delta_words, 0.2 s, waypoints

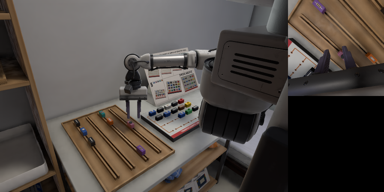R -37 418 646, 1 98 -20, -100 0 -7, 32. Base. Camera 522, 1 45 89, 100 -2 0

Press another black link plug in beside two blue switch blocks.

R left 97 down 10 near 47 ccw 25 B500500500
